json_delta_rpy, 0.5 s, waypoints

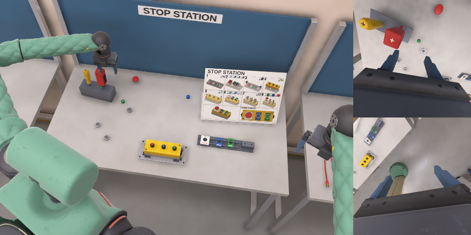R 605 -531 648, 0 0 -100, 0 -100 0, 110. L 695 496 255, 1 0 -100, 52 -85 0, 67. Base. Camera 1 -429 1525, 45 31 -84, 59 -80 2

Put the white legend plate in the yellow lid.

{"right": {"position": {"x": 0.0, "y": -1.8, "z": -0.3}, "rotation": {"roll": 0.1, "pitch": 0.0, "yaw": 0.0}}, "left": {"position": {"x": 25.6, "y": -173.3, "z": -52.0}, "rotation": {"roll": -0.3, "pitch": 0.4, "yaw": 24.7}}}
